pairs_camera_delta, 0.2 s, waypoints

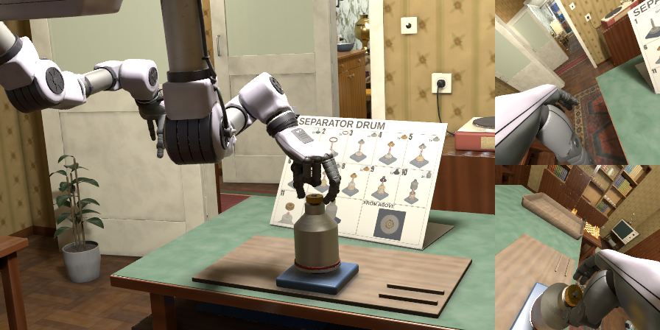R 134 57 1424, 7 97 22, 76 9 -64, 51, tips 15 14 124, 23 79 125, 5 79 126, -11 40 65, -27 38 58. L -201 -42 1813, 6 97 22, -21 23 -95, 96, tips 15 12 123, 26 -105 124, 5 -106 125, -16 -106 122, -40 -102 103. Base. Camera 575, -6 -97 -22

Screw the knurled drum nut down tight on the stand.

R: position x=-28 y=-44 z=-23 rotation rx=+0.2 ry=+0.0 rz=+0.0 grip=+19 thumb thumb_x=+0 thumb_y=-9 thumb_z=+0 index index_x=+1 index_y=+10 index_z=+0 middle middle_x=+0 middle_y=+10 middle_z=+0 ring ring_x=+0 ring_y=+0 ring_z=+1 little little_x=+0 little_y=+0 little_z=+2 | L: position x=+0 y=+1 z=+1 | base forward=+0 left=+0 turn_left=+0.0
